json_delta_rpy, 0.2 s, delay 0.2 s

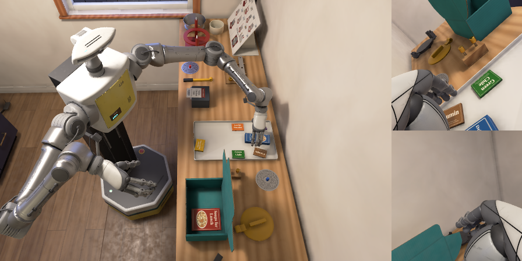R 492 -270 1333, 45 65 -62, 87 -47 14, 104, tips 9 -10 133, 25 112 135, 7 113 135, -11 113 131. L 716 337 939, 2 0 -100, -41 91 -1, 104, tips 8 13 132, 25 -115 134, 6 -116 134, -11 -116 130. Base. Camera 841 -523 2194, -28 48 -83, 87 50 0

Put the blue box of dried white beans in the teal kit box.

{"left": {"position": {"x": 4.3, "y": 3.8, "z": -1.5}}}
